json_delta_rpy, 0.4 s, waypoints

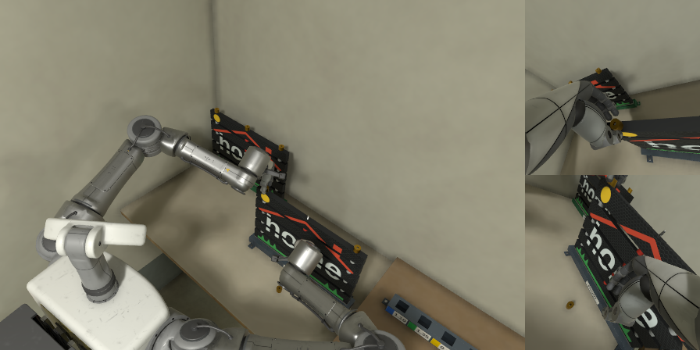R 562 -248 193, 0 -1 -100, 92 39 0, 34, tips 14 26 134, 25 76 135, 7 75 135, -11 43 71. L 694 -23 329, 0 0 -100, -94 -34 0, 28, tips 15 -29 134, 26 -73 135, 7 -73 135, -11 -43 71. Base. Camera -131 -519 1270, 62 39 -68, 56 -83 4

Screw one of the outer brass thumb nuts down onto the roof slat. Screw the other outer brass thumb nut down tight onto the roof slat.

{"right": {"position": {"x": -10.5, "y": 53.6, "z": -118.0}, "rotation": {"roll": 0.5, "pitch": 0.0, "yaw": 21.7}, "thumb": {"thumb_x": 0.5, "thumb_y": 0.4, "thumb_z": 0.0}, "ring": {"ring_x": 0.0, "ring_y": 0.1, "ring_z": 0.0}}, "left": {"position": {"x": -0.1, "y": -0.6, "z": 0.2}, "thumb": {"thumb_x": 0.1, "thumb_y": 0.3, "thumb_z": -0.2}, "index": {"index_x": 0.8, "index_y": -0.1, "index_z": 0.0}, "middle": {"middle_x": 0.0, "middle_y": -0.5, "middle_z": -0.1}, "ring": {"ring_x": 0.0, "ring_y": -0.2, "ring_z": -0.2}}, "base": {"forward": 0.0, "left": -0.1, "turn_left": 0.0}}
